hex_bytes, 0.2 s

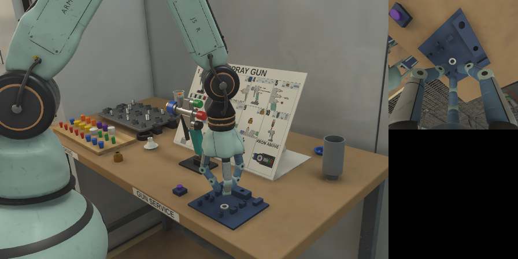R 40 426 741, 0 100 0, 91 0 -42, 19, tips 0 -18 146, 15 9 146, -15 9 146. Base. Camera 1268, -2 35 94, 100 7 0

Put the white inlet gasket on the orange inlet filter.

8007FE825800800800DCD800800800800800800800800800800800800
